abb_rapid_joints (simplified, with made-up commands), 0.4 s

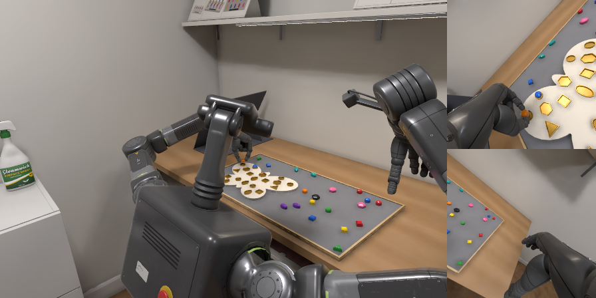R joints 150 60 -67 110 -81 112 -128, 436 -275 245, 0 0 -100, 100 0 0, 96, tips 15 -12 123, 21 106 124, 4 106 125, -13 107 122, -28 104 102. L joints 125 74 -84 96 91 -72 7, 591 394 47, 0 0 -100, -96 27 0, 5, tips 15 -32 124, 16 -62 125, 6 -44 67, -10 -42 60, -21 -40 54. Torso joints 70. Base. Camera -215 -515 561, 57 73 -36, 77 -63 -6
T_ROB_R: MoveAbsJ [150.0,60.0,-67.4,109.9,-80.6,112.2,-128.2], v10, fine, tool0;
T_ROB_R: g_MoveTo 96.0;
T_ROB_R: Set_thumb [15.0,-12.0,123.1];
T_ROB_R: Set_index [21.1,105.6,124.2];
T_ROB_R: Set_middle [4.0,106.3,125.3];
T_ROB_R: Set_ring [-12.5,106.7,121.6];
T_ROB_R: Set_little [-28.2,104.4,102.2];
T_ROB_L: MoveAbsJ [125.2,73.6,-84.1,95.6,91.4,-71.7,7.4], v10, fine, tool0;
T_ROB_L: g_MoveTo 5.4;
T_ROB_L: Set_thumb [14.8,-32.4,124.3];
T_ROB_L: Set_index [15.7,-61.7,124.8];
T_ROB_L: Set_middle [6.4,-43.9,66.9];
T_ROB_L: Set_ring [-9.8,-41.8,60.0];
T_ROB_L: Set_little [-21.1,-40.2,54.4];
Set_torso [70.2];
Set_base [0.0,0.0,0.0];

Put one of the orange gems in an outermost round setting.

T_ROB_L: MoveAbsJ [125.0,73.8,-84.3,96.3,90.4,-71.6,8.4], v10, fine, tool0;
T_ROB_L: g_MoveTo 0.0;
T_ROB_L: Set_thumb [15.0,-36.5,123.2];
T_ROB_L: Set_index [16.2,-57.4,123.6];
T_ROB_L: Set_middle [6.3,-44.0,66.7];
T_ROB_L: Set_ring [-9.9,-41.8,60.0];
T_ROB_L: Set_little [-21.1,-40.3,53.9];
